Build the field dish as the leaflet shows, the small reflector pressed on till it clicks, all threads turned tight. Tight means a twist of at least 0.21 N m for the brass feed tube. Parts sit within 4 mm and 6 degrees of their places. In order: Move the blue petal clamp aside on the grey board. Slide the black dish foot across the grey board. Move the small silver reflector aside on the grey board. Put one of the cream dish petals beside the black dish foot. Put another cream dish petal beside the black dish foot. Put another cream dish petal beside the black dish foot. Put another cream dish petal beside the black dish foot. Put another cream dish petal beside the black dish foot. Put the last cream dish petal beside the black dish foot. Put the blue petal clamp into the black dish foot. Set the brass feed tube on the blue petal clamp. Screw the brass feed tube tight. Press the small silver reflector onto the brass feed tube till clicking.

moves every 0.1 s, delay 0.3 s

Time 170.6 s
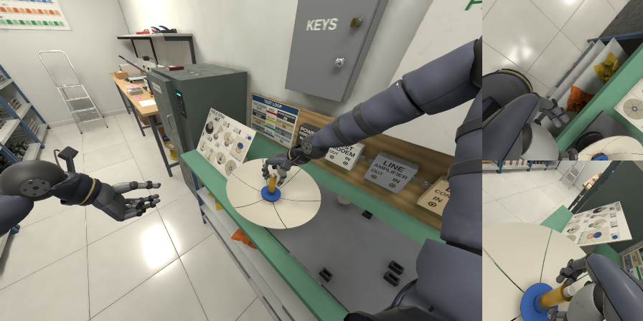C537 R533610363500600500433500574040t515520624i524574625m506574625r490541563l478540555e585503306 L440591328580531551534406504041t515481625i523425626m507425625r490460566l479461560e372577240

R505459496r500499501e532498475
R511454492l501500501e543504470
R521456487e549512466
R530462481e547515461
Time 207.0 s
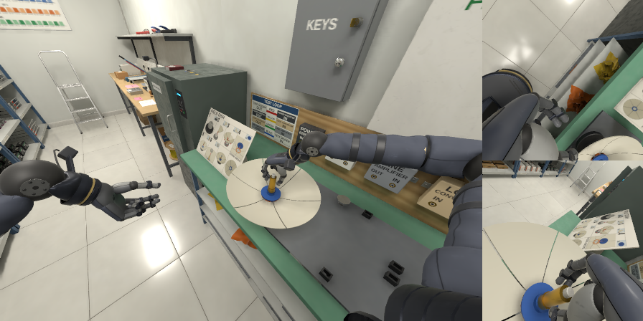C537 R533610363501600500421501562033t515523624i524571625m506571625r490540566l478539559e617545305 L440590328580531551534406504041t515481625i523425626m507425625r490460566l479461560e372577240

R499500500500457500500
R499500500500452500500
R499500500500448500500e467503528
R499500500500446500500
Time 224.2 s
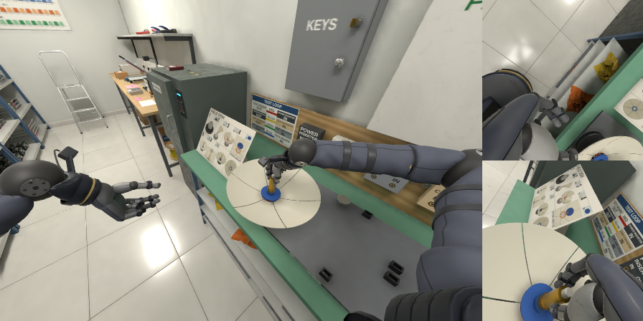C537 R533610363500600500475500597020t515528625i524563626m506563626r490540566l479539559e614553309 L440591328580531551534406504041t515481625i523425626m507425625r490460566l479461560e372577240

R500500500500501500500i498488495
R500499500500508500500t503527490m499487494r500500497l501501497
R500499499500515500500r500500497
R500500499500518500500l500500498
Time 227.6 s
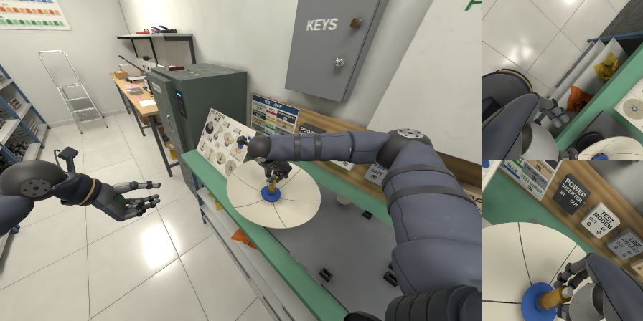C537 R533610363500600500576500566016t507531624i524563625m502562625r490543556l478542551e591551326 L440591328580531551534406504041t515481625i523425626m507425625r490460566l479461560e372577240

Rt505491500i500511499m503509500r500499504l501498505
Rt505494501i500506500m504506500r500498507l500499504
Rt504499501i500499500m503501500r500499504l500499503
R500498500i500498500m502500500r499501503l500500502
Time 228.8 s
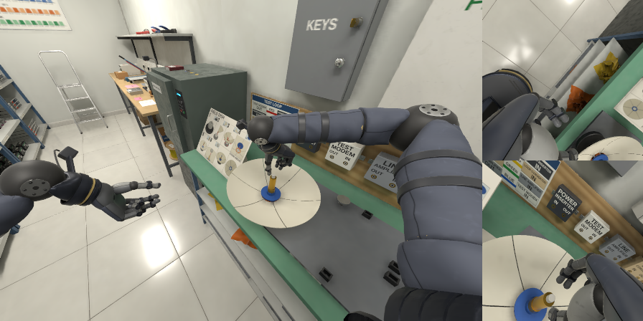C537 R533594363500600501576500565037t514521625i524573625m506573625r490541565l478540558e590537324 L440591328580531551534406504041t515481625i523425626m507425625r490460566l479461560e372577240

hold
hold
R512491502500494500500t501492500i500508500m500508500 L500489499500500499500
R525484506500489500500t501483500i500516500m500517500 L501481499500501499500
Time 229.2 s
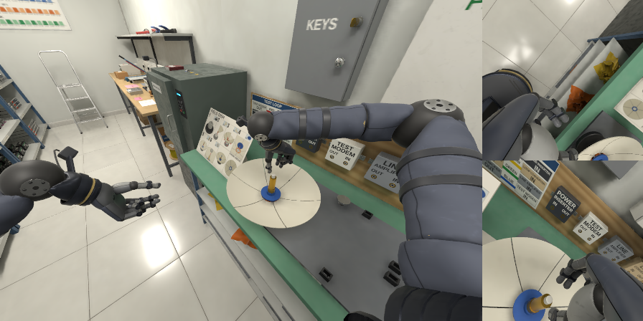C537 R533594363500600500576500565037t514521625i524573625m506573625r490540566l479540559e590535323 L440591328580531551534406504041t515481625i523425626m507425625r490460566l479461560e372577240

R539492508500488500500i500515500 L504492497499501499500
R547506507500489500500 L506509495499502498500
R549515506500490500500e543517470 L503511496
R547519504500492500500e540517468
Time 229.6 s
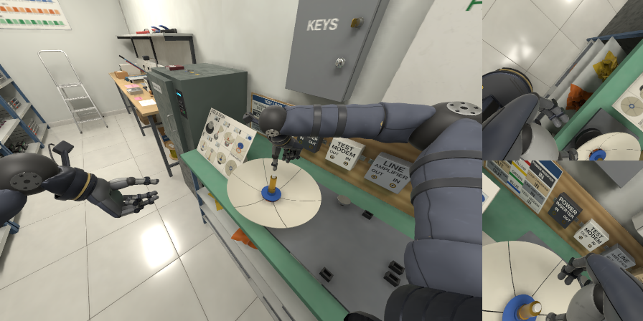C537 R540589365500600500569500573059t515510625i524584625m506584625r490540566l479540559e596535320 L440586328581530551533406504041t515481625i523425626m507425625r490460566l479461560e372576241

R546520502500493500500 L499501500
R547521501500493500500
R547522501501493500500 L501500500
R547523501501494500500
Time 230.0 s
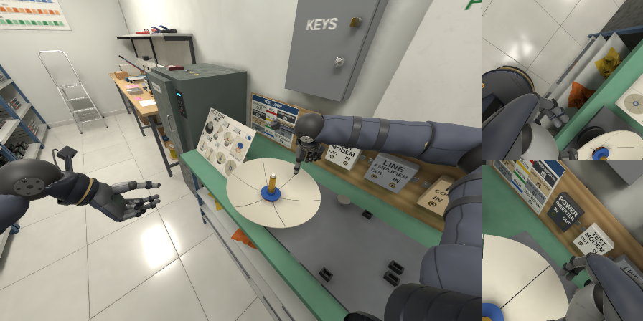C537 R560596367500600499558501581071t515504625i524589625m506589625r490540566l479540559e614542308 L441589327582529549531405504041t515481625i523425626m507425625r490460566l479461560e372577239

R546523501500495500500
R546523501500495500500
R545524501501495500500
R545524500501495500500
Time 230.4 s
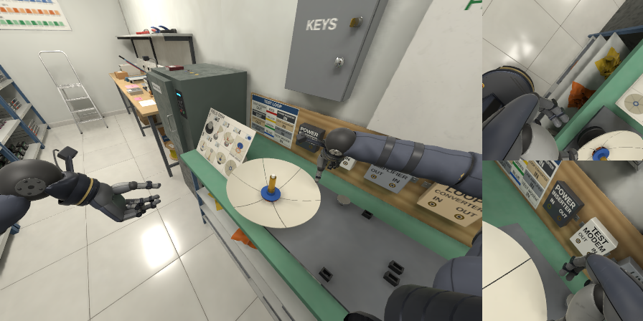C537 R578605368500600500550500586071t515504625i524589625m506590625r490540566l479540559e626552293 L441589327582529549531405504041t515481625i523425626m507425625r490460566l479461560e371577240

R545526500500495499500
R543527500500495500500
R539529501501496500500
R533530501501497500500
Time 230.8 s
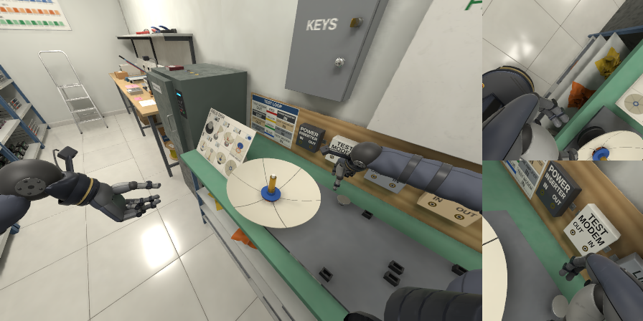C537 R600617369500600500543500590071t515504625i524589625m506590625r490540566l479540559e633559279 L441589327582529549531405504041t515481625i523425626m507425625r490460566l479461560e371577240

R522529500500497500500
R512526500
R505516500
hold
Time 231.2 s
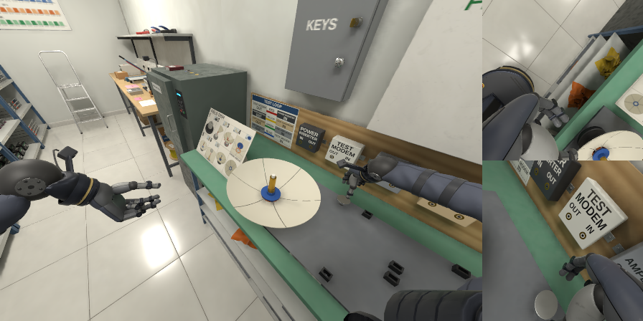C537 R616629369500600500537500593071t515504625i524589625m506590625r490540566l479540559e635561273 L441589327582529549531405504041t515481625i523425626m507425625r490460566l479461560e371577240

hold
hold
hold
R499506500
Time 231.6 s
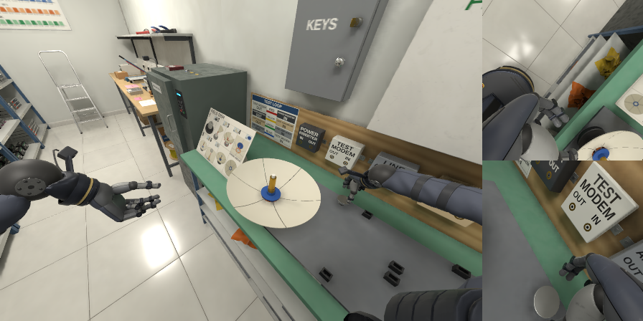C537 R618635369500600500536500593071t515504625i524589625m506590625r490540566l479540559e635561274 L441589327582529549531405504041t515481625i523425626m507425625r490460566l479461560e371577239

R499513500t500502500i500499500m500499500
R499518500t500504500i500496500m500497500
R500519500t500502500i500497500
R500516500t500503500i500497500
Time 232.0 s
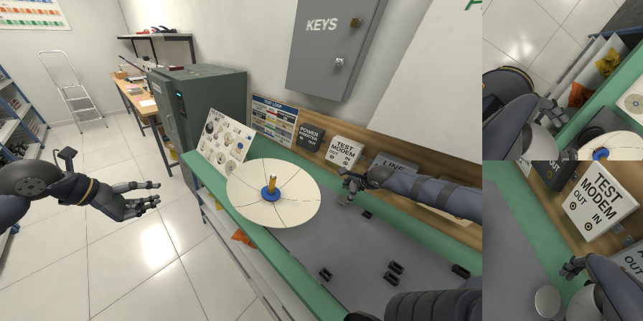C537 R618637369500600500536500593071t515504625i524589625m506590625r490540566l479540559e635561274 L441589327582529549531405504041t515481625i523425626m507425625r490460566l479461560e371577240

R500511500t500510499i500494500m500495499r500500498l500500499
Rt500502500i500498500m500498500r499500500l500499500
Rt499498500i500502500m500501500r500500501
R500500500l500500501
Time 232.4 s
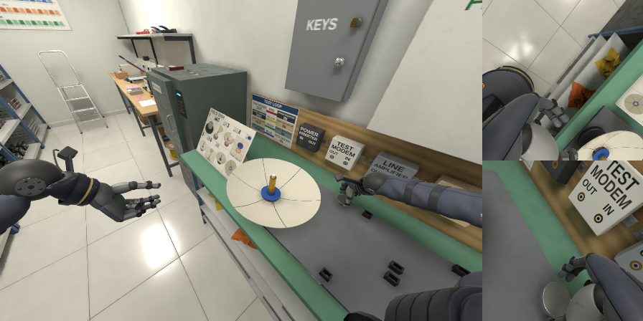C537 R618644369500600500536500593064t516507625i524586625m506587625r490540566l479540559e634560277 L441589327582529549531405504041t515481625i523425626m507425625r490460566l479461560e371577240

Rt500504500i500495500m500495500
Rt500504500i500494500m500495500
Rt500504500m500495500
Rt500504500i500495500m500495500
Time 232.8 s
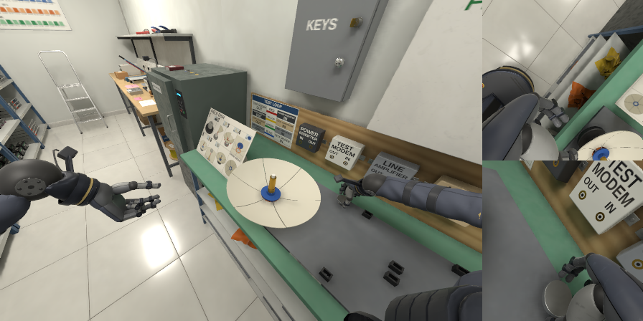C537 R618645369500600500536500593063t515508625i524586625m506586625r490540566l478539559e634560278 L441589327582529549531405504041t515481625i523425626m507425625r490460566l479461560e372577240

Ri500495500m500495500
Rt500504500i500495500m500495500
Rt500499500i500501500m500499500
Rt500507499i500498500m500498499r500500499
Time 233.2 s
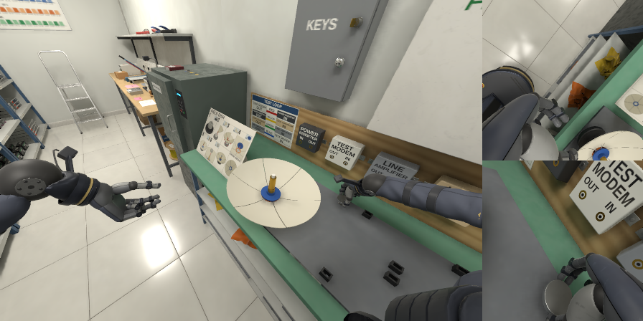C537 R618645369500600500536500593050t515513625i524578625m506579625r490540566l478539560e634560278 L441589327582529549531405504041t515481625i523425626m507425625r490460566l479461560e371577240

Rt501516497i499494499m500494498r500500497l501500497
Rt501522497i499490499m500491498
Rt501519497r500500497
Rt501520496i499488498m500489497r500500497l501500498
Rr500500497l501500498
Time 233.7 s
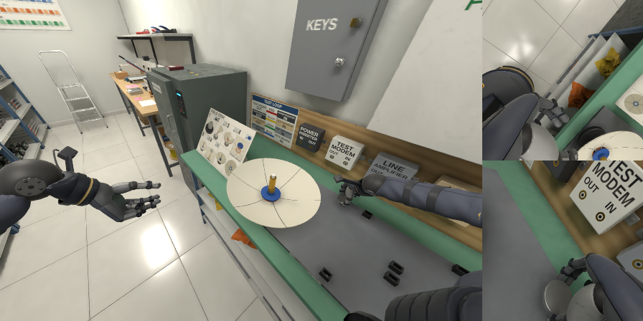C537 R618645369500600500536500593047t515515624i524577625m506577625r490540565l479539559e634560278 L441589327582529549531405504041t515481625i523425626m507425625r490460566l479461560e371577240

Rr500500497l500500498
Rm500490498r500500497l500500498
R499493499
R497480499r500501497l500501498
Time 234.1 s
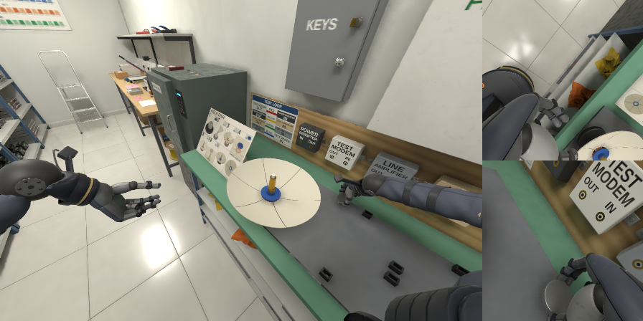C537 R618645369500600500536500593046t515516624i524576625m506576625r490540561l479539555e634560278 L441589327582529549531405504041t515481625i523425626m507425625r490460566l479461560e371577240

R492468500500498500500
R484459500500494500500
R475457499500490500500t502521496r499501499l500501499
R468459499500487500500
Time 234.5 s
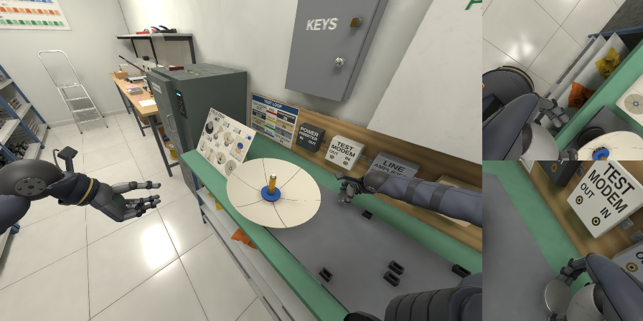C537 R617641369500600500536500593046t515515624i524576625m506576625r491540558l479540553e634560276 L441589327582529549531405504041t515481625i523425626m507425625r490460566l479461560e371577239

R463461499500485500500
R461463499500484500500r500502499l500501499
R459465499500483500500
R458467499499484500500
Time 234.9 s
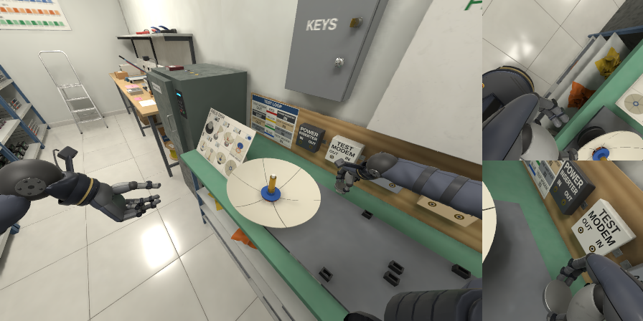C537 R605622369500600500520500598046t515516624i524576625m506576625r490542557l478541552e635560273 L441589327582529549531405504041t515481625i523425626m507425625r490460566l479461560e371577240

R456469499499485501500
R455471499500486501500
R454473498500487500500
R453475497500487500500
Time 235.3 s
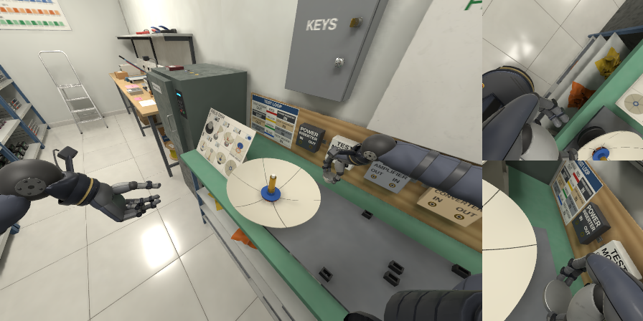C537 R588606368500600500496500600046t515516624i524576625m506576625r490543556l478542551e634559276 L441589327582529549531405504041t515481625i523425626m507425625r490460566l479461560e371577240

R452478496500487500500
R451481496500488501500e486486526
R449485496500490501500e483483528
R448488495500491500500
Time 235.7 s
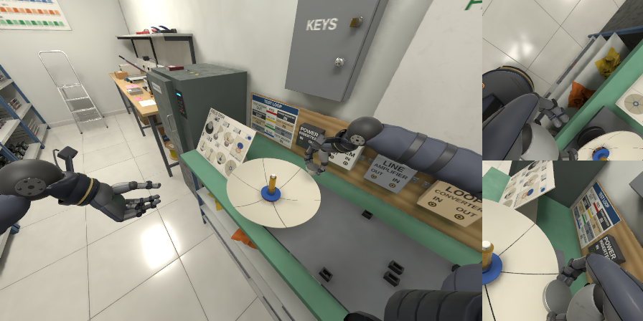C537 R568595367500600500476500597046t515516624i524576625m506576625r490543556l478542551e631556285 L441589327582529549531405504041t515481625i523425626m507425625r490460566l479461560e371577240

R451493495500493500500
R456499496500496501500
R467506497500498501500
R481512498
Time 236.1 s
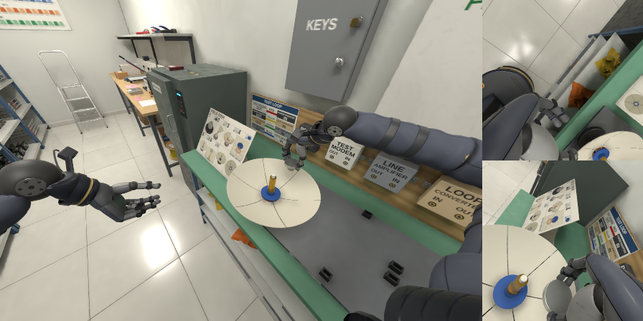C537 R548590365500600500464500593046t515516624i524576625m506576625r490543556l478542551e624549297 L441589327582529549531405504041t515481625i523425626m507425625r490460566l479461560e371577240

R492513498
R498507499500500500500
hold
hold
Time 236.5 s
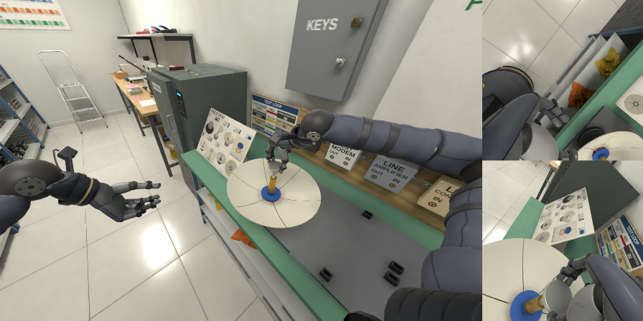C537 R534593363500600500460500592046t515516624i524576625m506576625r490543556l478542551e617547306 L441589327582529549531405504041t515481625i523425626m507425625r490460566l479461560e372577240

hold
R500503500501500501500
R500507500501500502500
R500507499
R500505499
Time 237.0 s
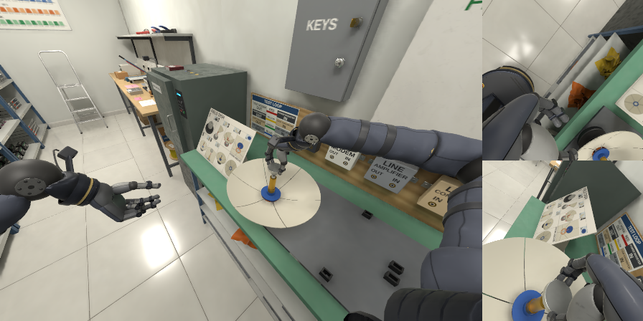C537 R533594363500600500460500592046t515516624i524576625m506576625r490543556l478542551e616547306 L441589327582529549531405504041t515481625i523425626m507425625r490460566l479461560e372577240

R500505500501500500500t503520496m500489497
R500506500
R500506500
R500505500e500499500
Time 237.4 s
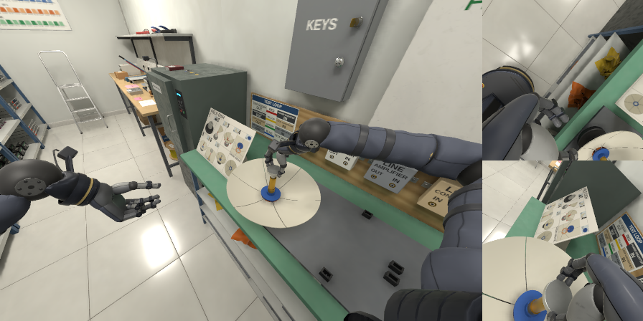C537 R533596363498600501460498592046t515515624i524576625m506576625r490543556l478542551e617549306 L441589327582529549531405504041t515481625i523425626m507425625r490460566l479461560e371577240

R500503500e501497499
hold
hold
hold
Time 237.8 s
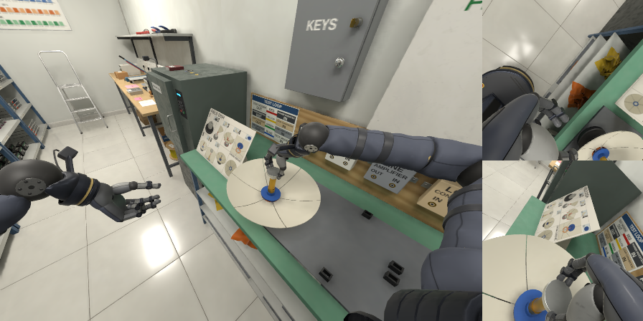C537 R533599363498600502460498591046t516515624i524576625m506576625r490543556l478542551e617549305 L441589327582529549531405504041t515481625i523425626m507425625r490460566l479461560e371578240

R499504500t501525495i499487498m500489497
R499507500t502533491i498483496m499484495
R500509500t502535491i498483496
R500511500 L500501501499500500500
R500512500i498483496
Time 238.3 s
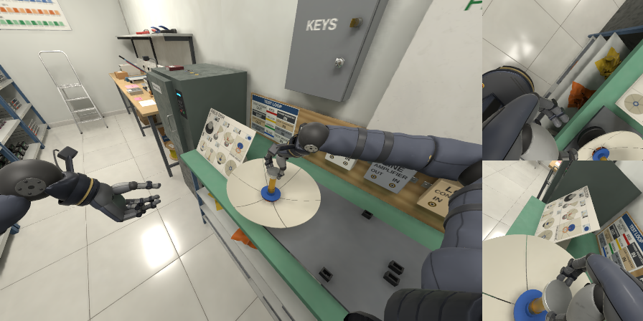C537 R533599364498600502460498591046t516515624i524576625m506576625r490543556l478542551e617549306 L441589327582529549531405504041t515481625i523425626m507425625r490460566l479461560e371577240

R501513500
hold
L499500502
hold
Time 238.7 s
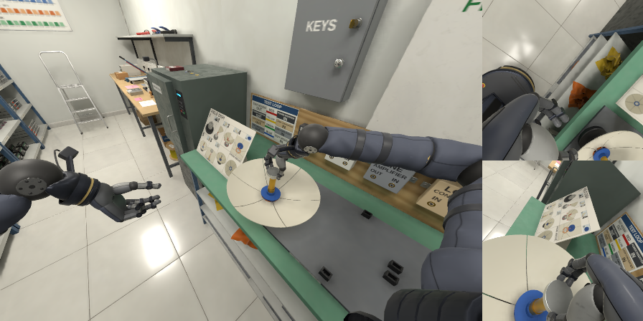C537 R533599364498600503460497591045t515515624i523575625m505575624r490543556l478542551e617549306 L441589327582529549531405505041t515481625i523425626m507425625r490460566l479461560e372578241

hold
R500506501
R500500501
R500497500
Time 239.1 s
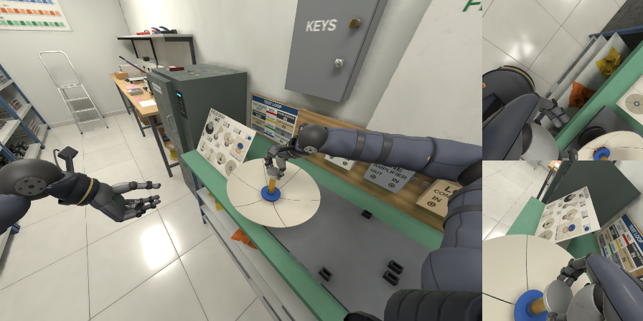C537 R533599364498600503460497591045t515515624i523575625m505575624r490543556l478542551e617549306 L441589327582529549531405505041t515481625i523425626m507425625r490460566l479461560e372577241

R500494500
hold
hold
R500497500
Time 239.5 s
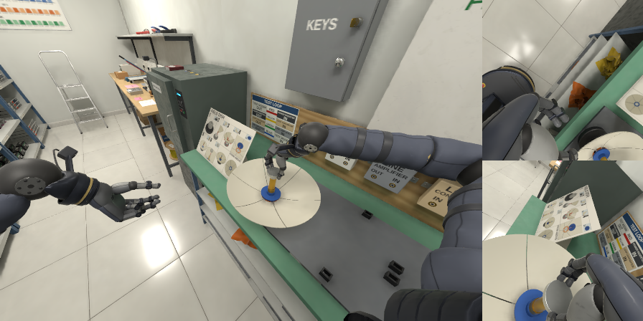C537 R533599363499600501460499592045t515515624i523575625m505575625r490543556l478542551e617549305 L441589327582529549531405505041t515481625i523425626m507425625r490460566l479461560e372577240

R500499500t502527494i499487498m500488497
Rt500509499i500496499m500496499
R500500500t500499500i500501500m500501500
Rt500498500i500502500m500502500
Rt500497500i500503500m500503500
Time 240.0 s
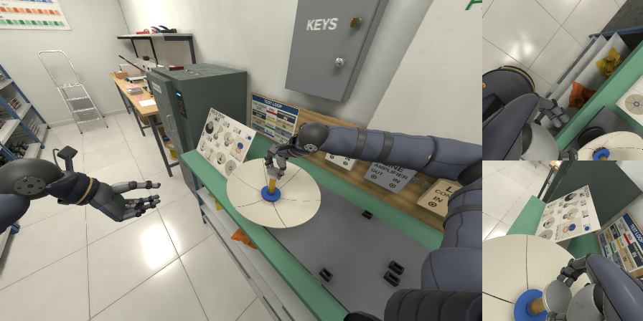C537 R533599363498600501460498591045t515515624i524576625m505575625r490543556l478542551e617549306 L441589327582529549531405505041t515481625i523425626m507425625r490460566l479461560e371577240

R500500499t500497500i500504500m500504500
Rt500490499i500511500m500511500r500498504l500498504
Rt500492500i500509500m501509500r500499503l500499503
Rt500496500r500498507l501498506
Rm501502500r500499504l500500503
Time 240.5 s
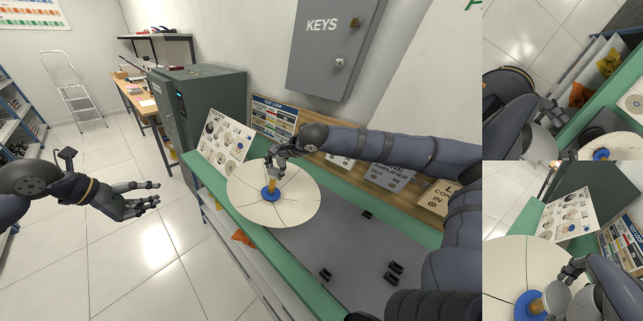C537 R533599363498600502460498591055t515510624i524580625m505580625r490543556l478542551e617549306 L441589327582529549531405505041t515481625i523425626m507425625r490460566l479461560e372577240

R500499500r500500504l500500503
R500489500r500500502l500500502
R500477500r500500502
R500467500r500500502
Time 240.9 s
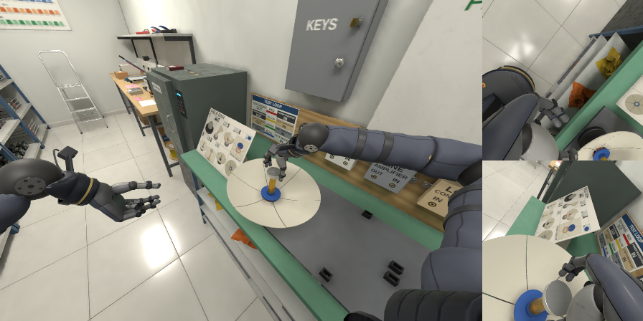C537 R533599363498600502460498591069t515504624i524588625m506588625r490541562l478540556e617549306 L441589327582529549531405505041t515481625i523425626m507425625r490460566l479461560e372577240

R500461499r500500502l501500501
R500457500r500499501e497484500
R499458500l501499501
R499463500
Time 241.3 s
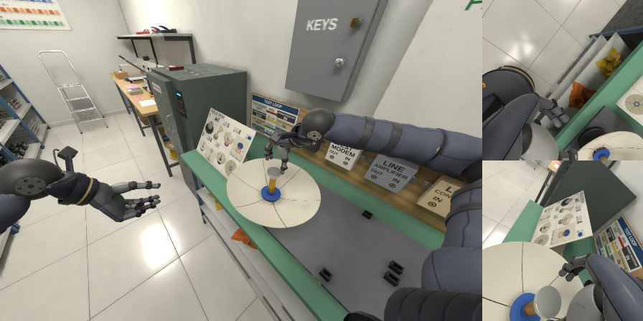C537 R533588363498600502460498591068t515505624i524588625m506588625r490541565l478540558e617547305 L441589327582529549531405505041t515481625i523425626m507425625r490460566l479461560e372577240

R500469500
R500481500
hold
hold
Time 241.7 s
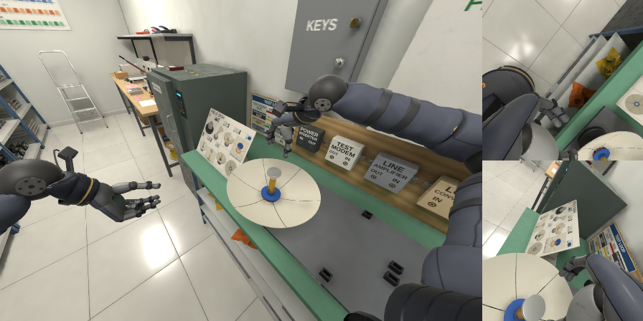C537 R533571363498600502460498591068t515505624i524588625m506588625r490540566l479539559e615541306 L441589327582529549531405505041t515481625i523425626m507425625r490460566l479461560e372577240

hold
R500500500
hold
hold
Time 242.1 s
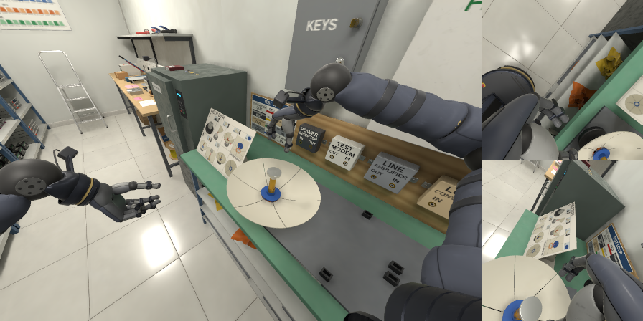C537 R533568363498600502460498591068t515505624i524588625m506588625r490540566l479539559e615540306 L441589327582529549531405505041t515481625i523425626m507425625r490460566l479461560e372577240

hold
hold
hold
hold
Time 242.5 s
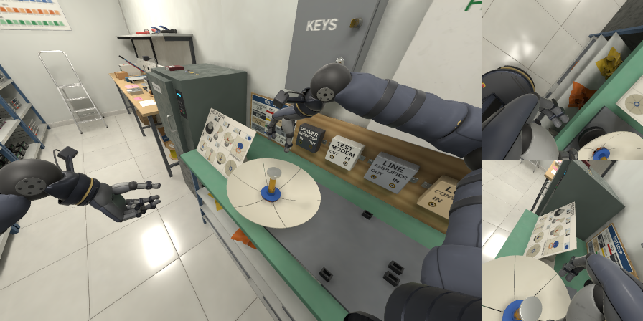C537 R533568363498600502460498591068t515505624i524588625m506588625r490540566l479539559e615540306 L441589327582529549531405505041t515481625i523425626m507425625r490460566l479461560e372577240

hold
hold
hold
hold
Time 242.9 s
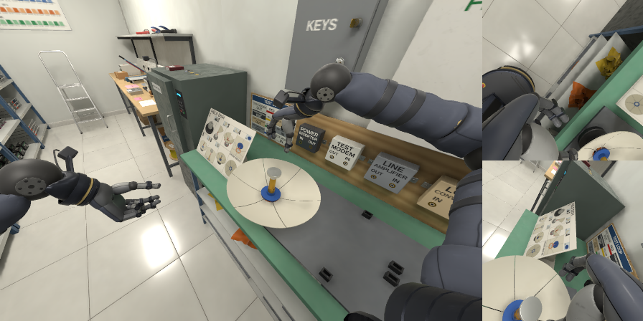C537 R533568363498600502460498591068t515505624i524588625m506588625r490540566l479539559e615540306 L441589327582529549531405505041t515481625i523425626m507425625r490460566l479461560e372577240

done
